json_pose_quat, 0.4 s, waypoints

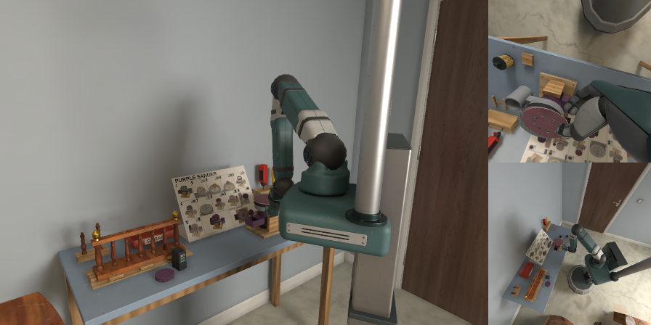R 328 -382 179, 52 -85 -14, 4 18 -98, 30, tips 15 24 124, 21 70 125, 4 70 125. Base. Camera -46 893 684, 35 -91 -23, -93 -37 0
{"arm": {"position": [0.328, -0.382, 0.179], "rotation": [0.218, -0.156, 0.737, -0.620], "gripper": 0.030, "thumb": [0.015, 0.024, 0.124], "index": [0.021, 0.070, 0.125], "middle": [0.004, 0.070, 0.125]}, "base": [0.000, 0.000, 0.000]}

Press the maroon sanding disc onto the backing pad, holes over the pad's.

{"arm": {"position": [0.329, -0.383, 0.204], "rotation": [0.236, 0.068, 0.775, -0.582], "gripper": 0.076, "thumb": [0.016, 0.001, 0.124], "index": [0.021, 0.092, 0.126], "middle": [0.004, 0.093, 0.125]}, "base": [0.000, 0.000, 0.001]}
